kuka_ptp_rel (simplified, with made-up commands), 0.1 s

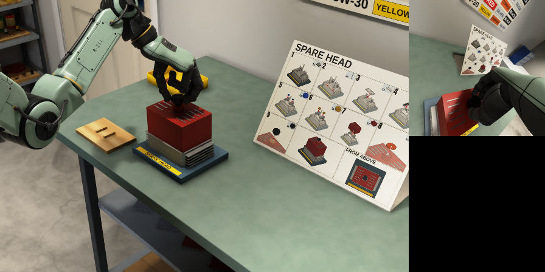R joints -8 32 88 -34 -100 54, 719 -17 185, 0 0 -100, 54 -84 0, 30, tips 19 31 148, 31 80 150, 8 80 149, -14 52 68. Torso joints 752. Base. Camera -167 -759 785, 68 51 -53, 59 -80 0

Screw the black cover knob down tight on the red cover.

PTP_REL {A1 1.56, A2 -1.42, A3 2.48, A4 4.69, A5 2.87, A6 -8.40}
GRIP(31.0)
SET_thumb({thumb_x 0.1, thumb_y -2.8, thumb_z 0.1})
SET_index({index_x 0.4, index_y 1.6, index_z 0.1})
SET_middle({middle_x -0.1, middle_y 2.6, middle_z -0.2})
